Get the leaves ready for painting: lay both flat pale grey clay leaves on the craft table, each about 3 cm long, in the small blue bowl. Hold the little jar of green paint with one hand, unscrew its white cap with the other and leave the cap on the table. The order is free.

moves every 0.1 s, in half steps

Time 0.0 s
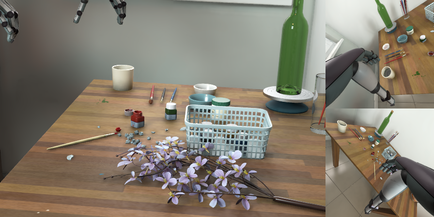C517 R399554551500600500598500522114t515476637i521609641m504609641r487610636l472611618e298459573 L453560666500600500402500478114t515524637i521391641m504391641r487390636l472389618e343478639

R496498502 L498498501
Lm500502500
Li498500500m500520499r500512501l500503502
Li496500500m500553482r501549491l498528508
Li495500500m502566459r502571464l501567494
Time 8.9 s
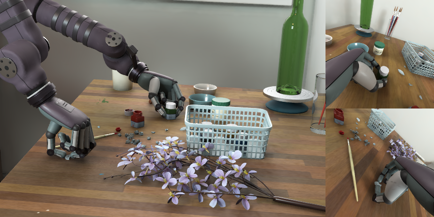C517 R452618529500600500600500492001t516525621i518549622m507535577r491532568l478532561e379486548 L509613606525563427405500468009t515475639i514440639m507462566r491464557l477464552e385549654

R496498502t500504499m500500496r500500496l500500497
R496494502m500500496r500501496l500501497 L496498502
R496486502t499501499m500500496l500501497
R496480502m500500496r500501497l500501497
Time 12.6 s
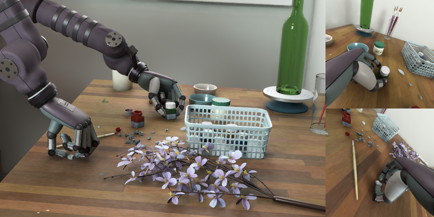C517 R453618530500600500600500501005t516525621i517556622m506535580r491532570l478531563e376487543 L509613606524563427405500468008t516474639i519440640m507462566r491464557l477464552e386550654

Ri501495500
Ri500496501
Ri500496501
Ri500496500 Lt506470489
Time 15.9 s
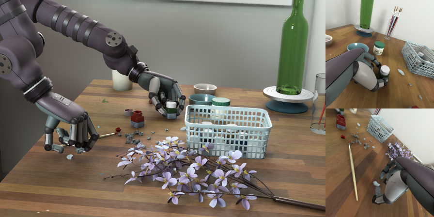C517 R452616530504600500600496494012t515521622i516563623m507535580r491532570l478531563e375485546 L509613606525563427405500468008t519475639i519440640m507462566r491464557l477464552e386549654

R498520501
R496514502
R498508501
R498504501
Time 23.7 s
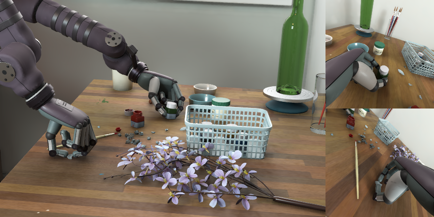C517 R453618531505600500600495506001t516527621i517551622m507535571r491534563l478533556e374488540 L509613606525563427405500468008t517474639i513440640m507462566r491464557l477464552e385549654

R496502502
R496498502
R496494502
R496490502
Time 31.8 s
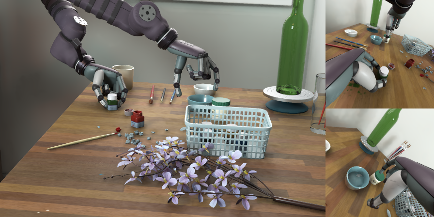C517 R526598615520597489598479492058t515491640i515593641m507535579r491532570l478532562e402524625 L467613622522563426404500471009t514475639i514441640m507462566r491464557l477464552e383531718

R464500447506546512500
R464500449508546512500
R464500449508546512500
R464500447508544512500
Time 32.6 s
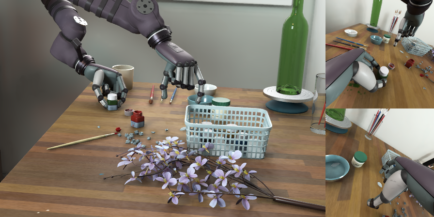C517 R514599598504600495583494444058t515491640i515593641m507535579r491532570l478532562e401524627 L467613622522563426404500471009t514475639i514440640m507462566r491464557l477464552e383531718

R466512452510540506500
R473520460510534506500
R479520473506524503500
R488514486504514503500 Lt501470489
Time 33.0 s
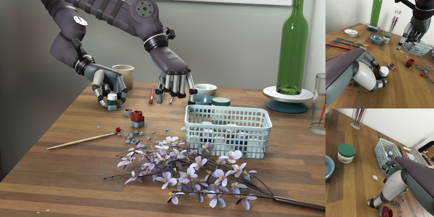C517 R510603592500600500571500430058t515491640i515593641m507535579r491532570l478532562e402525626 L467613622522563426404500471009t514475639i514441640m507462566r491464557l477464552e383531718

hold
R497500499
hold
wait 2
R503510494501500502500
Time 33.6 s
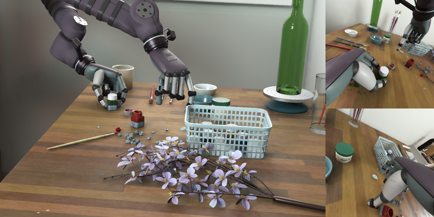C517 R510603592500600500570500429058t515491640i515593641m507535579r491532570l478532562e402525626 L467613622522563426404500471009t514475639i514440640m507462566r491464557l477464552e383531717

R509526486
R513542482504500503500
R511550483
R508546489
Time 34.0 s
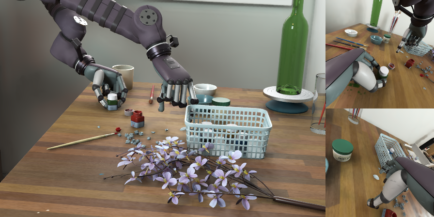C517 R512609590498600501570502429058t515491640i515593641m507535579r491532570l478532562e404530622 L467613622522563426404500471008t514475639i514440640m507462566r491464557l477464552e383531718

R502536495
R499522498
R495510503
R490502507
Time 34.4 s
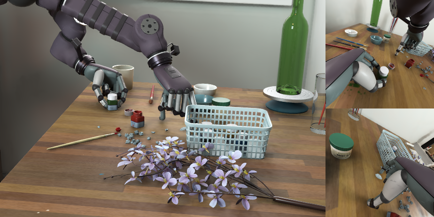C517 R512613589499600501570502429058t515491640i515593640m507535579r491532570l478532562e405533621 L467613622522563426404500471008t514475639i514440640m507462566r491464557l477464552e383531717

R484502513501500502500
R480502517
R476500519
R475502522
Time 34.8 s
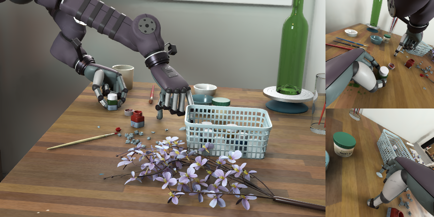C517 R510613592499600501570502429060t515491640i515596640m507535579r491532570l478532562e404532624 L467613622522563426404500471008t514475639i514440640m507462566r491464557l477464552e383531717

R475502522
R477502521i500496501
R479500520
R484490513
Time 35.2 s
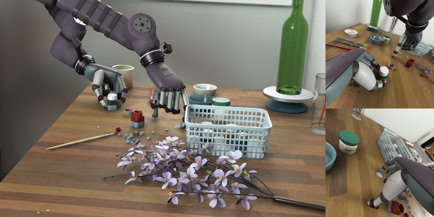C517 R507613595499600501570502429059t515491640i515595641m507535579r491532570l478532562e401529628 L467613622522563426404500471008t514475639i514440640m507462566r491464557l477464552e383531717

R490480507500500500500t500506500i500493500
R498472496t500511496i500489495
R506466490t500512492i500489492
R511466487t499512486i500487484
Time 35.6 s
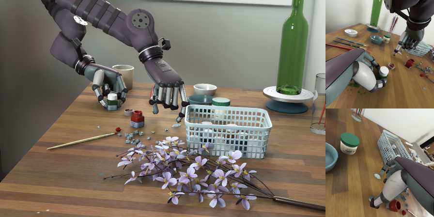C517 R507610595499600501570502429043t516501636i515582636m507535579r491532570l478532562e401527629 L467613622522563426404500471008t514475639i514440640m507462566r491464557l477464552e383531717

R516468483499500498500t499510486i500488486
R519472479t500514490i500489491
R519476476t500512495i500490497
R519478476499500498500t500503500i500498499
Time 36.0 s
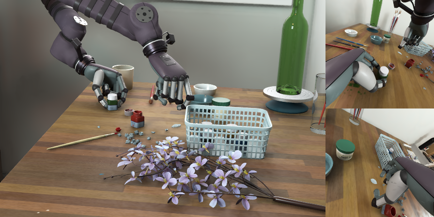C517 R510606592499600501570501429020t515516622i515568623m507535579r491532570l478532562e402526625 L467613622522563426404500471008t514475639i514440640m507462566r491464557l477464552e383531717

R519480479t500504499i501492497m500500498r500501498l500500498
R512486485t500501500i500498500m500500501r500501500l500500501
R505490493499500498500r500500501l500500501
Rt501501500r500499501l500500501
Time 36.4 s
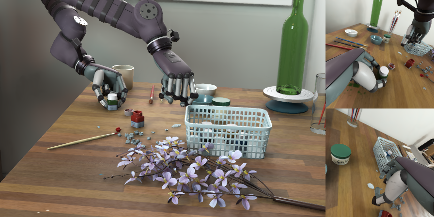C517 R512603589500600500570500429015t515519622i516563622m507535580r491533570l478532563e404527622 L467613622522563426404500471008t514475639i514440640m507462566r491464557l477464552e383531718

Rt501504499i501494498m500500499r500500499l500500499
Rt500501500i500500501m499500500r500500499l500500499
Ri500501501r500500501l500500501
Rm500500501r500500501l500500501
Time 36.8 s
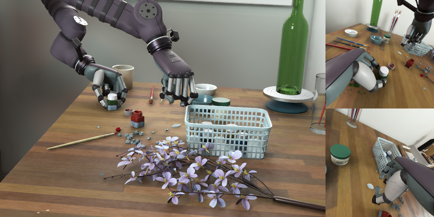C517 R512603589500600500570500429013t515521622i516563623m506535580r491532570l478532562e404527622 L467613622522563426404500471008t514475639i514440640m507462566r491464557l477464552e383531717

R497502499
R499514498499500498500
R501532497496498497500i500499500
R500552496495498496500t500501500
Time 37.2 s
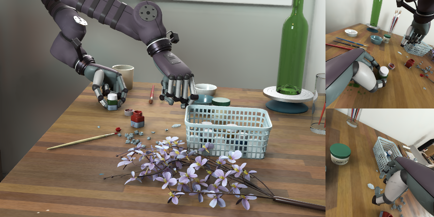C517 R513605589501600500570499429014t515520622i516563623m507535580r491532570l478532563e404528623 L467613622522563426404500471008t514475639i514440640m507462566r491464557l477464552e383531717

R500566496495496496500
R500564496495498496500
R500554496
R499540498
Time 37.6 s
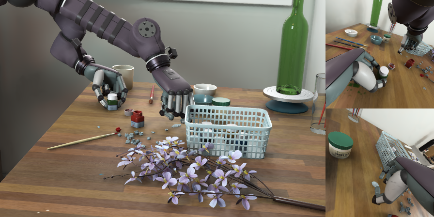C517 R513615588503600497571496430012t515521622i516563623m507535580r491532570l478532563e404535624 L467613622522563426404500471008t514475639i514440640m507462566r491464557l477464552e383531717

R497530499
R497518499
R497512499
hold
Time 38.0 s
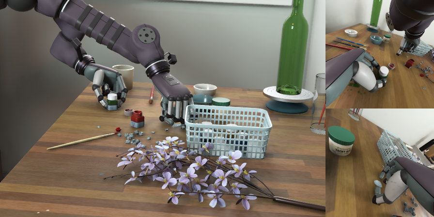C517 R513618588503600497571495430012t515521621i516563623m507535580r491532570l478532563e404537623 L467613622522563426404500471008t514475639i514440640m507462566r491464557l477464552e383531717

Rt501504501i500495500
hold
Ri501495500
Ri501495500
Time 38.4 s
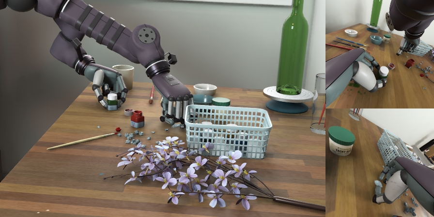C517 R513618588503600497571495430008t515523621i516558623m507535580r491532570l478532563e405537623 L467613622522563426404500471008t514475639i514440640m507462566r491464557l477464552e383531717

Rt501503501i500495500
Ri500495500
Rt501503501i500495500
Rt502504501
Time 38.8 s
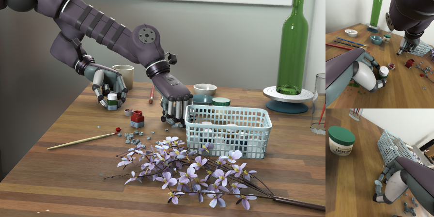C517 R513618588503600497571495430003t515526621i517553622m507535580r491532570l478532563e405537623 L467613622522563426404500471008t514475639i514440640m507462566r491464557l477464552e383531717

Rt501502501i500498500
Rt501501500i500498499m500500499r500500499l500500499
Rt501501500m500500496r500500496l500500497
R496506497
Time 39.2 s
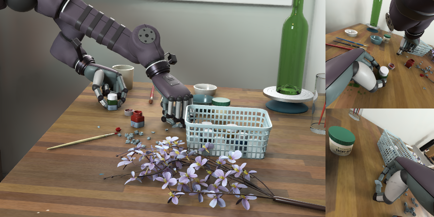C517 R513618588503600497571495430002t516527621i517553622m507535577r491532568l478532561e405537623 L467613622522563426404500471008t514475639i514440640m507462566r491464557l477464552e383531717

R498502496m500500496r500500496l500500497
R498498496m500500496r500501496l500501497
R498494496
R496488497m500500497r500501497l500501497
